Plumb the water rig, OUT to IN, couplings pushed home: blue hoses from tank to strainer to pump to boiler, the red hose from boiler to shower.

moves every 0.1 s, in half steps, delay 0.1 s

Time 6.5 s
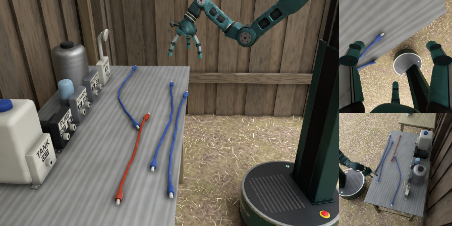C530 R516627631497600502594502533148t500416653i573542653m427542653e585601607

hold
R500490500501496506500t500506500i495497500m505497500
R496476499501490516500t500512500i490494500m510494500
R496466499502486527500t500511500i490494500m510494500
R494460499503484531500t500508500i491495500m509495500
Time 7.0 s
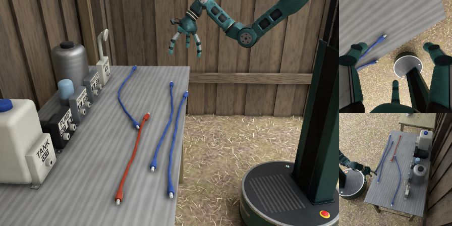C530 R515621631483598502590515540127t500428653i562536653m438536653e587603608

R492458501505482533500t500506500i491495500m509495500
R490460500505482533500t500505500i491495500m509495500
R490462498503482533500t500506500i491495500m509495500
R488462498503482533500t500507500i491495500m509495500
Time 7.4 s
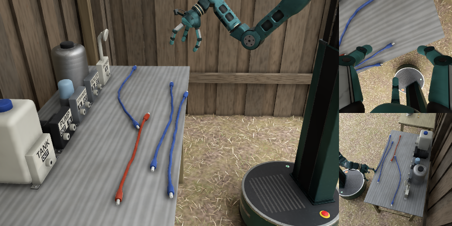C530 R512613631462592502580532551108t500434653i553530653m447530653e592606609

R486464500503482533500t500508500i490494500m510494500
R484468500503482533500t500508500i490494500m510494500
R482470499503482533500t500508500i490494500m510494500
R480472499503482533500t500508500i490494500m510494500
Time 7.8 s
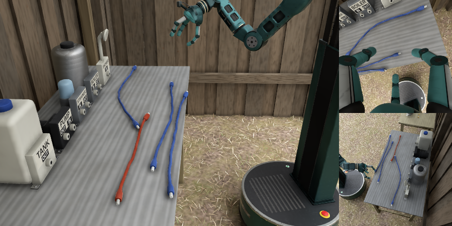C530 R508606630440580498562548562083t500445653i541524653m459524653e595607610

R480474499503482531500t500508500i495497500m505497500
R484478500504484527500t500510500i495497500m505497500
R488486498501490518500t500512500
R494494499501496508500t500503499i494497498m506497498
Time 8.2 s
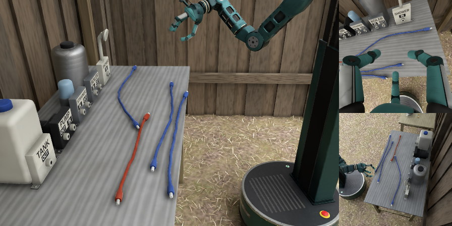C530 R504601630427568492545557569064t500457653i534520653m466520653e597608611

Rt500511497i483490495m517490495
Rt500501500i499499500m501499500
Rt500509499i494497499m506497499
Rt500499501i508505502m492505502
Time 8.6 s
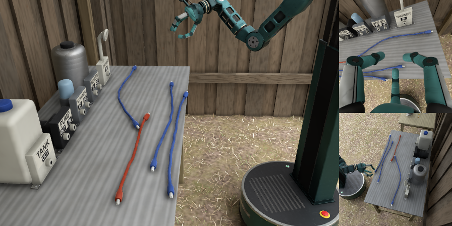C530 R504601630426567492544557569048t500463652i526515651m474515651e597608611

hold
hold
R503502496
R509508483500494502500
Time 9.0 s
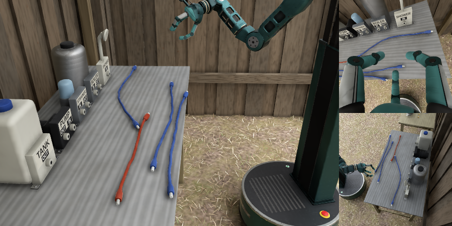C530 R504601630426567492544557569057t500463652i532518652m468518652e597608611

R518516464500486502500
R531526442501478504500
R540532427501472506500
R543536418501468506500
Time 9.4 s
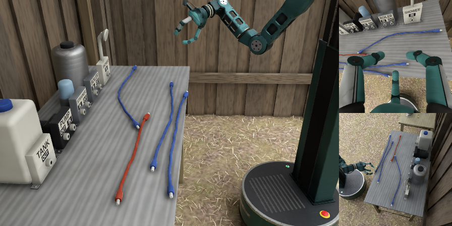C530 R511606616426564480529558576058t500462652i532519652m468519652e602613606

R544536414501468506500
R544538414499468508500
R544538416499466508500
R544538416501466506500
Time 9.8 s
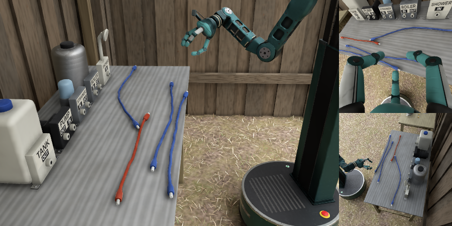C530 R520613599429561464510559580058t500462652i532519652m468519652e610618599

R544538416501466506500
R544538414501466506500
R542538413501468506500
R542538415501468506500
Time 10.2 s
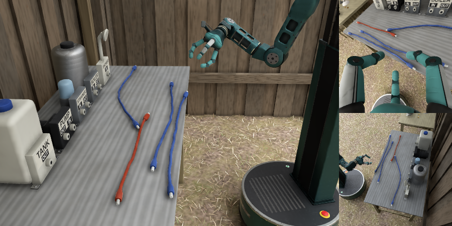C530 R529622581436558449487557581058t500462652i532519652m468519652e616622591

R544536416499466506500
R544536416499466506500
R544538416501468508500
R542538413501468508500
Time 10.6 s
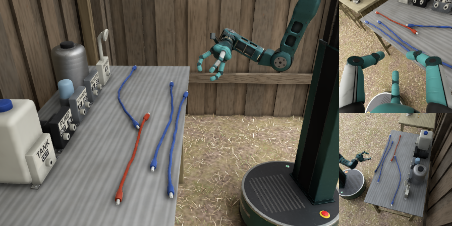C530 R540630559449554434462555574058t500462652i532519652m468519652e621624585

R542538413501468506500
R544538416501466506500
R542536415501466506500
R541536417501468506500
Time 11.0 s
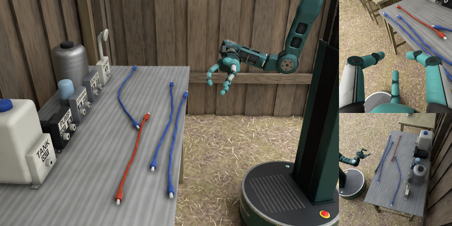C530 R548637543462553424445553565058t500462652i532519652m468519652e624624581

R538534425501472506500
R530526440499478504500
R521516459499484504500
R509508479500490502500
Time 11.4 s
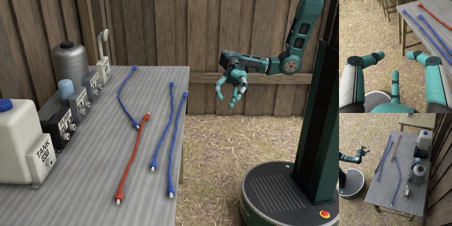C530 R555643529473552419433550555058t500462652i532519652m468519652e625624579

R503502494
hold
hold
R500496500
R500486500e500486500
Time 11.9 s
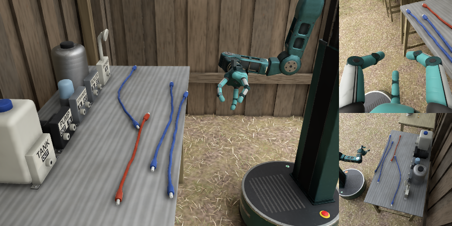C530 R556643529474552418432550553058t500462652i532519652m468519652e624624579

R500474500e500472500
R500460500e500462500
R500450500e500460500
R500450500e500458500
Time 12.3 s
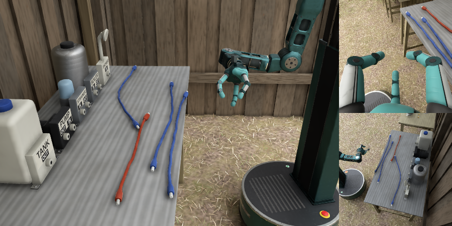C530 R556637529474552418432550553058t500462652i532519652m468519652e624617579

R500456500e500458500
R500460500e500458500
R500458500e500458500
R500458500e500458500
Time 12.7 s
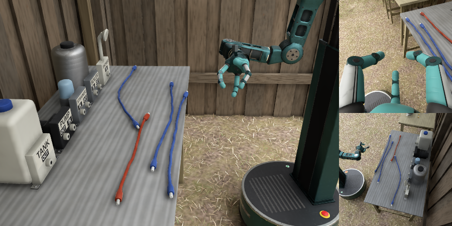C530 R556626529474552418432550553058t500462652i532519652m468519652e624608579

R500460500e500458500
R500458500e500458500
R500460500e500458500
R500460500e500458500
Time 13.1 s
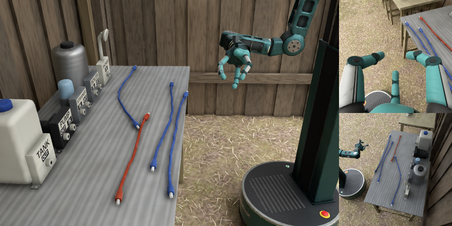C530 R556618529474552418432550553058t500462652i532519652m468519652e624599579

R500464500e502458500
R500474500e502462500
hold
hold
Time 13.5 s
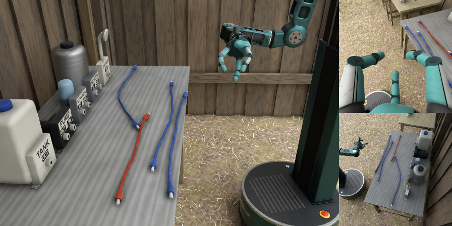C530 R556611529474552418432550553058t500462652i532519652m468519652e624592579

hold
hold
hold
B500500503
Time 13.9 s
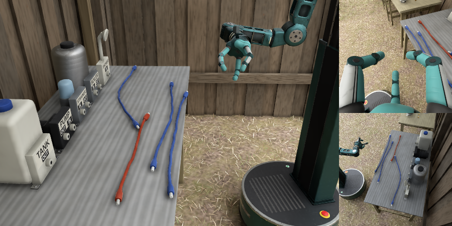C530 R556611529474552418432550553058t500462652i532519652m468519652e624592579

B500500511
B500500523
B500500536
R500500498 B500500547
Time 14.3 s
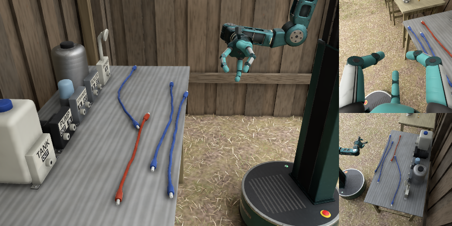C530 R559611523479552417429550549058t500462652i532519652m468519652e624592577

B500500556
B500500564
R502500498 B500500571
B500500575
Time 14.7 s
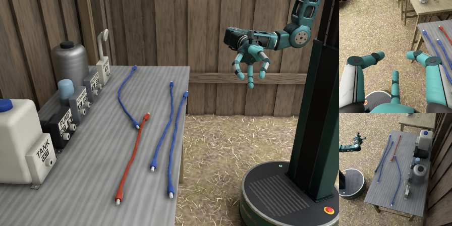C530 R574611503497552415420550533058t500462652i532519652m468519652e626592571

B500500578
B500500579
B500500579
R500498500 B500500575
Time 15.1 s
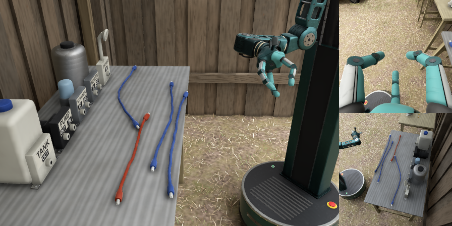C530 R592611488515552416415550516058t500462652i532519652m468519652e629592565

B500500570
B500500563
B500500556
B500500546
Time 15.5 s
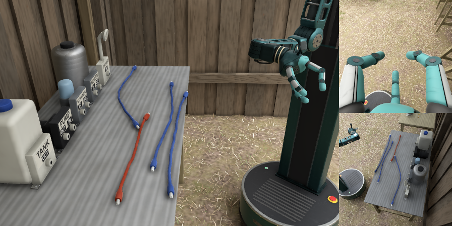C530 R611611477531552420413550499058t500462652i532519652m468519652e633592560

R498500502 B500500534
B500500522
B500500510
R498500500 B503500500
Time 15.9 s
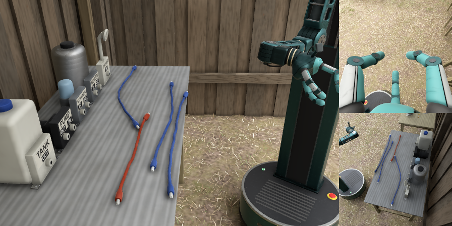C530 R619611474537552423414550493058t500462652i532519652m468519652e634592558

B509500493
B517500487
B525500481
B532499476
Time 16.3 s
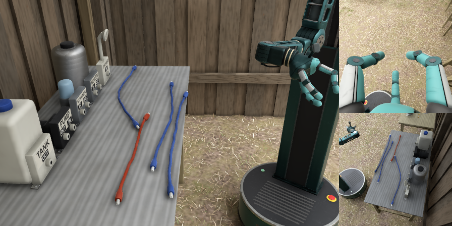C530 R612611471534552421413550495058t500462652i532519652m468519652e629592553

R494502497 B539499471
B546499467
B552498464
B556498459
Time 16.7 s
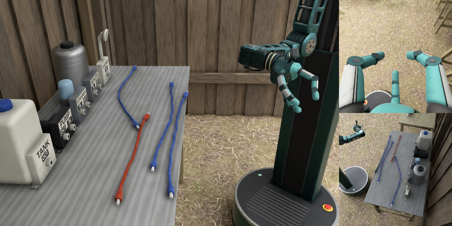C530 R588611461526552419413550504058t500462652i532519652m468519652e615592542

B561497457
B565497454
B569497452
B570497451
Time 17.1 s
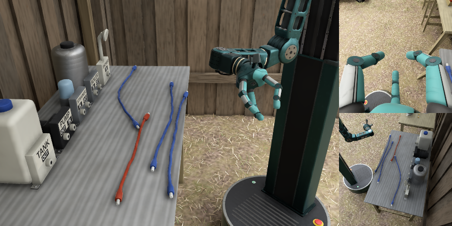C530 R549611450513552416415550517058t500462652i532519652m468519652e591592527

B572496448
R498500502 B573496448
B573496449
B572496451
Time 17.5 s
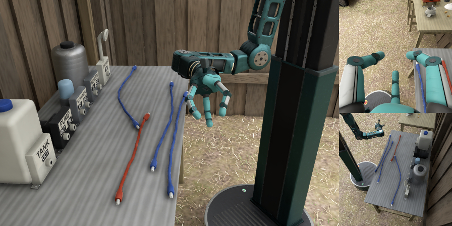C530 R514611445502552415418550529058t500462652i532519652m468519652e563592515

B569497452
B566497454
B563497455
B559497458
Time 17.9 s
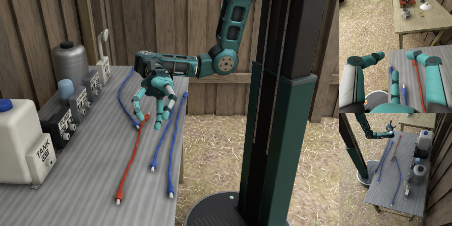C530 R476611446489552415423550540058t500462652i532519652m468519652e535592508

B554498463
B549498466
B542498470
B535498475
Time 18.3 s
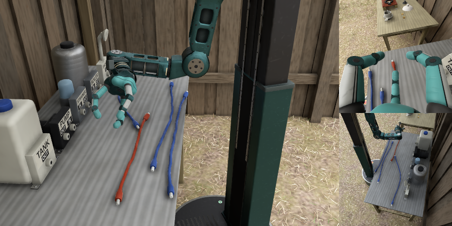C530 R448612449480552417428550548058t500462652i532519652m468519652e514592505

B528499482
R506498499 B521499488
B514499492
B506499495
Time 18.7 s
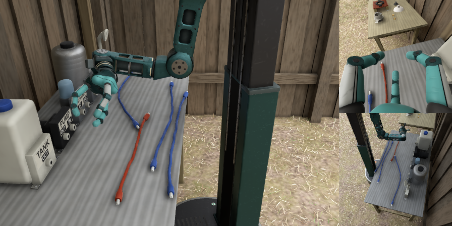C530 R437611451477552418430550551058t500462652i532519652m468519652e504592504

hold
hold
hold
hold
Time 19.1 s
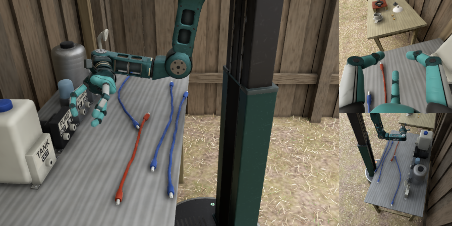C530 R437611451476552418430550551058t500462652i532519652m468519652e504592504

hold
hold
hold
hold
